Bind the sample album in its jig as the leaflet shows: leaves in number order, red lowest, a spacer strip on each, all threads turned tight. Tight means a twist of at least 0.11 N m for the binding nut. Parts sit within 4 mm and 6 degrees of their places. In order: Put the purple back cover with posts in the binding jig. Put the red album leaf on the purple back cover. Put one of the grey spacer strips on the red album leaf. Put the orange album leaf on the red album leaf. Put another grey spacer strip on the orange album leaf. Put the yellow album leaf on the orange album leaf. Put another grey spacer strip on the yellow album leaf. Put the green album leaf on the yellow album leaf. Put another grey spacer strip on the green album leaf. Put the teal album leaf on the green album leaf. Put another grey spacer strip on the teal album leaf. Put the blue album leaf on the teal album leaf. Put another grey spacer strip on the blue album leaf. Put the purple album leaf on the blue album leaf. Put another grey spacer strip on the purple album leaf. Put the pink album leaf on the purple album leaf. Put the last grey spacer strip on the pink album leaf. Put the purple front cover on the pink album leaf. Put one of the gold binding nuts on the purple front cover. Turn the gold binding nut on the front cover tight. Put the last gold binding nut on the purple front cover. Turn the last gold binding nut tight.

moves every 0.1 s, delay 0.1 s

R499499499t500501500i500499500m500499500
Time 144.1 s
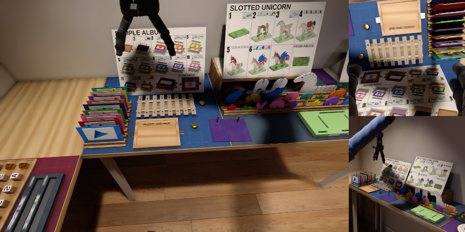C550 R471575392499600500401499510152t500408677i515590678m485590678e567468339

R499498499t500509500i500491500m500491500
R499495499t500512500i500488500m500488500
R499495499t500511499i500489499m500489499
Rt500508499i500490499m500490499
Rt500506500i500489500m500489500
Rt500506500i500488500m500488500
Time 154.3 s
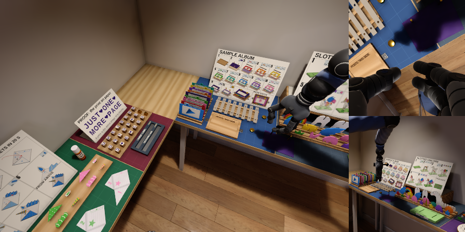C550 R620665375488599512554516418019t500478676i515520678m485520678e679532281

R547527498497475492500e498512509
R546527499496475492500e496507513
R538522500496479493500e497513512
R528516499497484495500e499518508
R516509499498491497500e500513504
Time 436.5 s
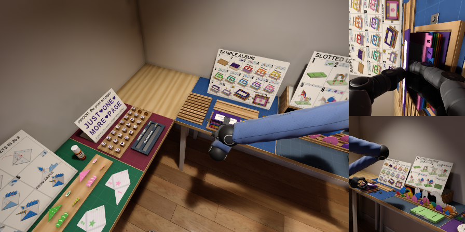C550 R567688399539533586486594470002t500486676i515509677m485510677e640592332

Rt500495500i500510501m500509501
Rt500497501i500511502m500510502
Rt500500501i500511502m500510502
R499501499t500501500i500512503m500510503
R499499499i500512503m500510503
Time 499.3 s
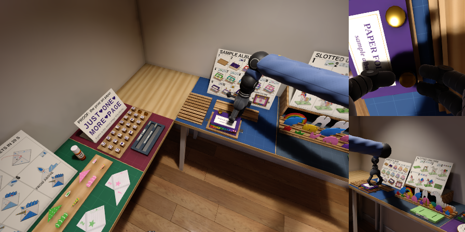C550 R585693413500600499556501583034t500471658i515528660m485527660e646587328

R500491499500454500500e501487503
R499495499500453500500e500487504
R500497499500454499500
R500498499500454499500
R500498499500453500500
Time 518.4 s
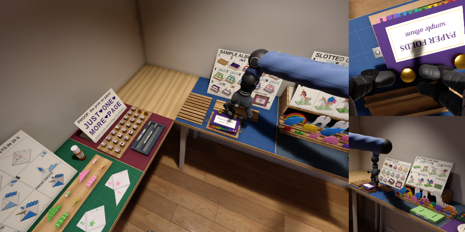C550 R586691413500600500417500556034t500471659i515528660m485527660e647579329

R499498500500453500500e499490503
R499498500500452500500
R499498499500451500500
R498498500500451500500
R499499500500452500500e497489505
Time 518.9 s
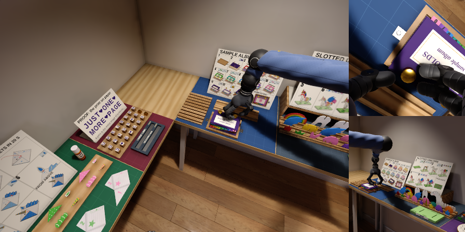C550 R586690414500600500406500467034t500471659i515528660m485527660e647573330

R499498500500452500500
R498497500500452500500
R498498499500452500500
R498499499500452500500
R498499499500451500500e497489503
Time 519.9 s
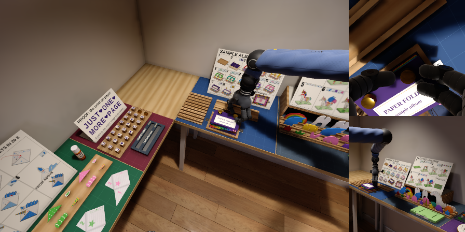C550 R585690414500600500558500419034t500471659i515528660m485527660e644559334

R498498499500452500500e496487506
R499498499500452500500
R498498499500452500500
R499501497500452500500
R500501499500451500500e492488506
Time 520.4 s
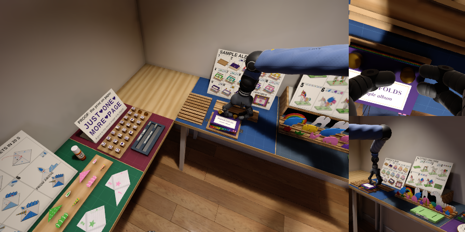C550 R585691413500600500600500498034t500471659i515528660m485527660e642553337

R500502498500455500500t500506500i500496500m500496500
R498501498500473500500t500514500i500488500m500488500
R499499499500491500500i500488500m500488500
Rt500509500i500489500m500493500
Rt500496498i500503499m500502499
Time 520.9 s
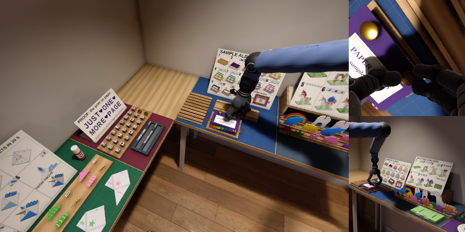C550 R585692413500600500591500541015t500480660i515518661m485518661e640549338

R500499499t500498497i500502498m500501498
Rt500501496i500500497m500499497
Rt500502498i500499499m500499499
R499498499500500500500i500499499
Rm500499500
Rt500504499i500496499m500496499
hold
R499499499500504500500i500497500m500497500
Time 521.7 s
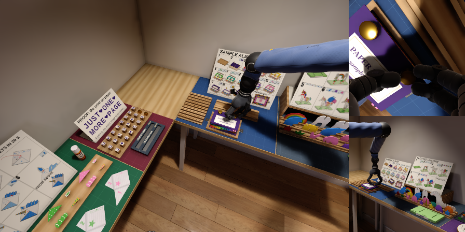C550 R585692413500600500591500541015t500480657i515518658m485517658e640549338

R499499499500521500500t500504500i500497500
R499499500500539500500t500505499i500496499m500497499
R499500500500547500500m500496499
R500500500500548500500i500495499e504515498
R500500500500549500500i500495498
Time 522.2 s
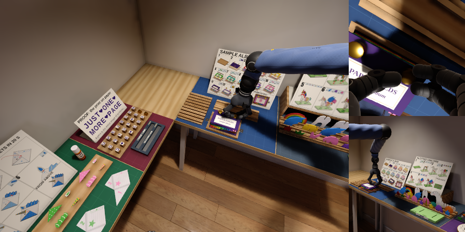C550 R585692414499600500599501483014t500480657i515518659m485517659e642555336

R500500500500549499500
R500500500500549499500
R500500500500549500500
R500500500501549500500
R500500500501548499500e502512497
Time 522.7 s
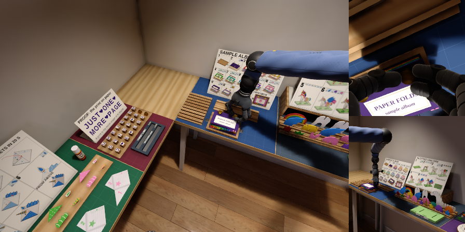C550 R585692414499600500545500411014t500481657i515517660m485517660e645564334

R500500500500548499500
R500500500500549500500
R501500499500549500500
R501500499500549500500
R500500499500549500500e501513497
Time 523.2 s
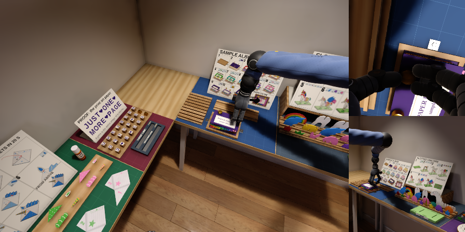C550 R586692414500600500455500410014t500481657i515518660m485517660e646570332

R500500499500548500500
R500500499500548500500
R500500499500549500500e499513499
R500500499500549499500
R499500499500549499500
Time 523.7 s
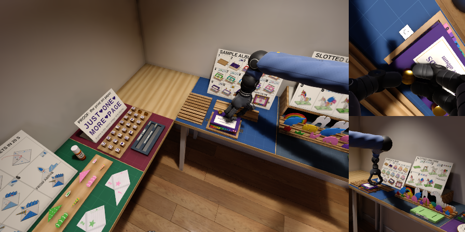C550 R586692414500600500402500482014t500481657i515518660m485517660e647576330

R499500499500549500500e499511499
R499500499500548500500
R499499499500547500500
R499499499501547500500
R499500499501547500500
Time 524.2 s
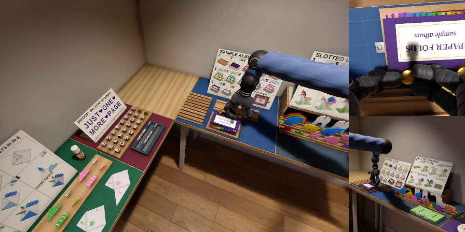C550 R586692413500600500426500568014t500481657i515518660m485516660e647581329

R498500499500547500500e497508501
R498500500500547500500
R498500500500546500500
R498500499500546500500
R498499500500547500500
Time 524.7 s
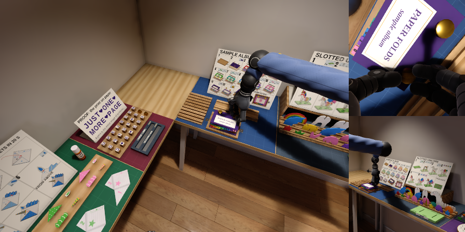C550 R585692413500600500506500600014t500481657i515517660m485516660e647586328

R498499500500547500500e497509500
R498500500500538500500
R498500500501519500500
hold
R499499500500500500500
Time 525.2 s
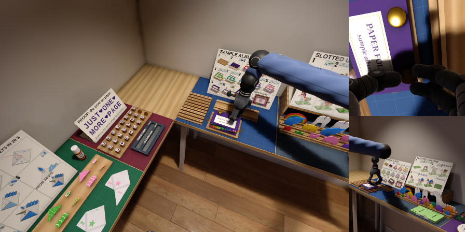C550 R585692413500600500563500577014t500480657i515517660m485516659e646589327

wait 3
Rt500502499i500497498m500498499
Rt500501500i500499500m500499500
Rt500499500i500502500m500502500
Rt500497500i500503500m500503500
Rt500496500i500505500m500505500
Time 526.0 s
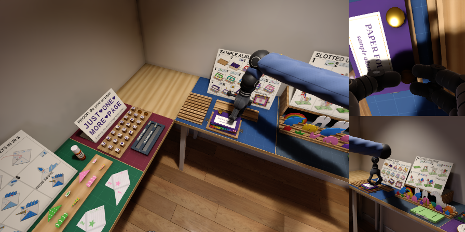C550 R585692413500600500563501577016t500479657i515518660m485517659e646589327

Rt500492500i500508500m500509500
R498499499t500492501i500508501m500509501
Rt500496501
hold
Ri500501500
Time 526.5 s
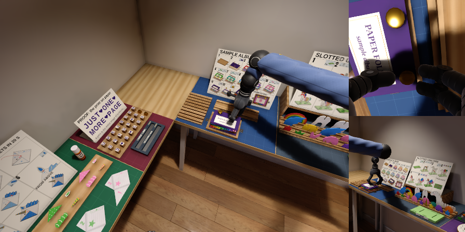C550 R585692413500600500563501578034t500471658i515527660m485527660e646589327

Rm500501500
hold
R499498499500491499500
R500496499500471499500
R500494499500457500500e501490502
R500495499500453500500e501490502
R500497499500452500500e500491503
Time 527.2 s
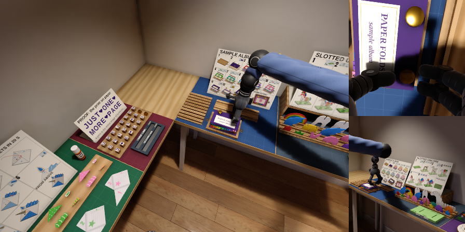C550 R585691413500600500521500598034t500471659i515527660m485527660e646585328

R499499499500451500500
R500498499500452500500
R500499499499452500500
R500498500500452500500e499492503
R499498500500452500500
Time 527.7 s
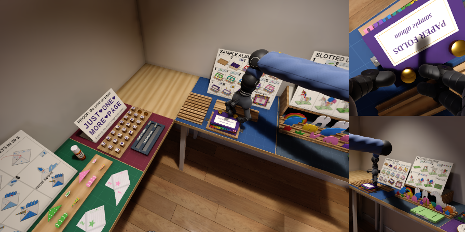C550 R586691413500600500434500575034t500471659i515527660m485527660e647580329

R499498499500452500500
R499499500500452500500e499491503
R500498501500452500500
R499500500500452500500
R499503499500452500500
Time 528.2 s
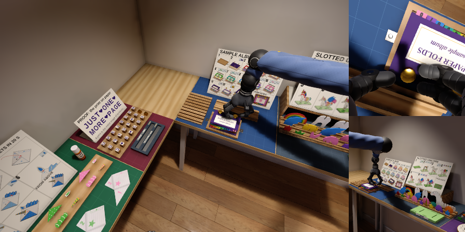C550 R586691414500600500400500492034t500471659i515527660m485527660e647575330

R499502499500466500500e497494504
R499500499
R499498500501498500500
R499499499
hold
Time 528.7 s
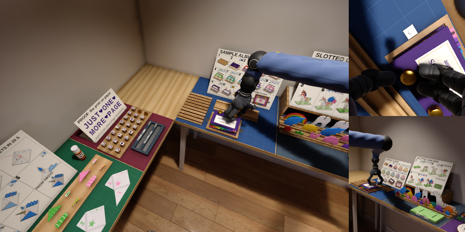C550 R586692414500600501411500454034t500471659i515527660m485527660e647573331

hold
R499498498t500502500i500498500m500498500e498496503
Rt500505500i500495500m500495500e498494503
R499497499500500500500t500505500i500495500m500495500
Ri500495500m500495500
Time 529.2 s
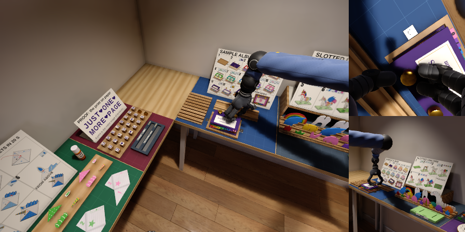C550 R586692414500600501411500454028t500474659i515525660m485525660e646571331

Rt500503500i500495500m500495500
Ri500495500m500495500
Rt500503500i500495500m500495500
Rt500503500i500495500m500499500
Rt500504500i500500499
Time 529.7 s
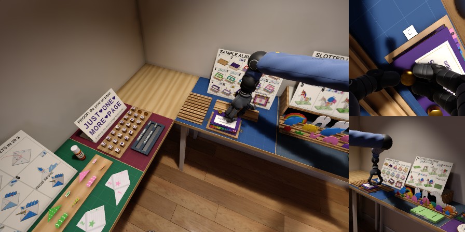C550 R586692414500600501411500454016t500480659i515518660m485519661e647571331

Rt500503498i500497498m500496498
Rt500507495i500493496m500491496
Rt500509494i500490496m500489495
Rt500509495i500491496m500489495
Rt500509495i500491495m500489494
Rt500510495i500490495m500488494
R499499499500515500500
R500499499500535500500t500513493i500488494m500485492
R500498499500546500500t500514493i500487494m500484492
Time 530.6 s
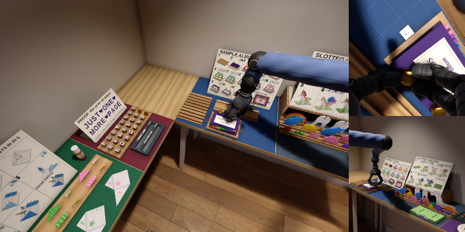C550 R586692413500600500402500478014t500481658i515516660m485518661e647574330

R500498499500549499500
R500499499500549499500i500486493e498510500
R500499499500549500500t500514492
R501499499500549500500
R501499499500549500500
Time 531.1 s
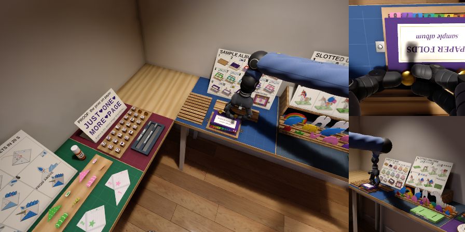C550 R586692413500600500424500565014t500481658i515516660m485518661e647579329

R501499499500548500500e500509498
R501499498500547500500
R501499498500547499500
R501499498500548499500
R501499498500537500500t500507497i500493497m500491496
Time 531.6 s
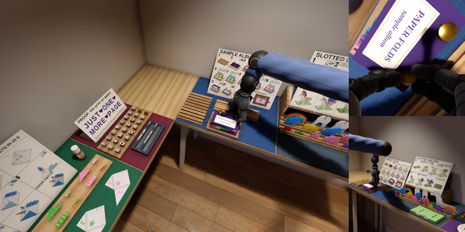C550 R585692413500600500503500600013t500481658i515516660m485518661e647584328

R502499498500518500500t500501500i500501500m500499500
Rt500498500i500503500m500501500
Rt500497500i500504500m500502499
Rt500496500i500505500m500503499
Rt500491501i500510500m500508499
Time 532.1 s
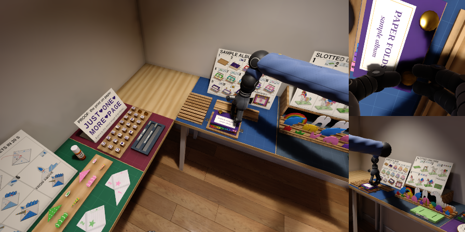C550 R585692413500600500519500598019t500478658i515518660m485521661e647585328

Ri500513500
Rt500495500i500512500
Ri500503500
Ri500499500
hold
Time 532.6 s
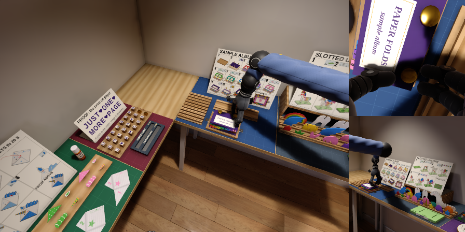C550 R586692412500600500519500598035t500471658i515529660m485528661e647585328

Ri500498500m500500499
R499498499i500499500
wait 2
R497498500e498495503
R496498500t500504500i500496500m500496500e497491505
Rt500505500i500495500
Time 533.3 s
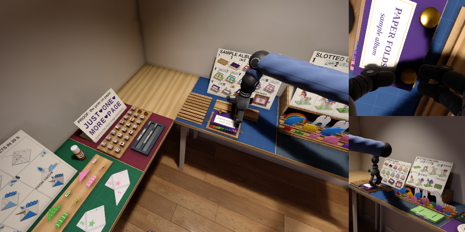C550 R585692413500600500519500598034t500471658i515528660m485528660e646583329

Ri500495500m500496500
Rt500503500i500495500m500496500
Ri500495500m500496500
Rt500502500i500495500m500496500
Rt500503500i500495500m500496500
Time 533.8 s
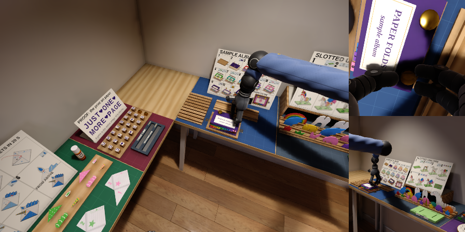C550 R585692413500600499519501598022t500476658i515520660m485521660e646583329

Rt500504500i500495500m500496500
Rt500504500i500501500m500496500
Rt500499500i500499499m500500501
Rt500504497i500494497m500496498
Rt500509495i500490496m500492496
Rt500511495i500489495m500491495
Rt500511495i500488494m500490495
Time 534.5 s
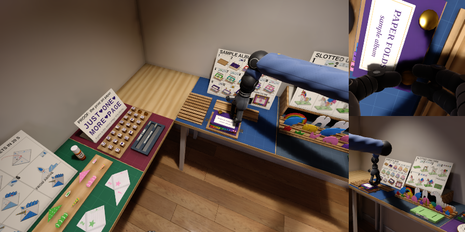C550 R585692413500600499519500598015t500480657i515518660m485518660e646583329

R498499499500503500500t500512494i500486493m500489494
R498499499500520500500t500510495i500487494m500490495
R498499499500537500500i500488494
R498499499500530500500t500504498i500496498m500496498
R499500499500513500500t500499501i500502500m500500499
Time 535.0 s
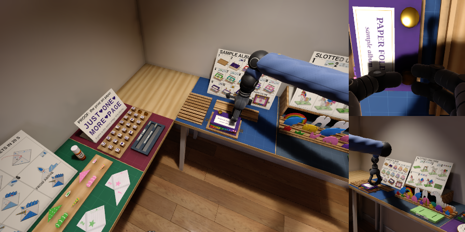C550 R585692413500600499554501584013t500481657i515516660m485518660e646586328

Rt500497501i500504500m500501500
Rt500496501i500506501m500503500
Rt500495501i500506500m500504500
Rt500492501i500509500m500509500
Rm500507500
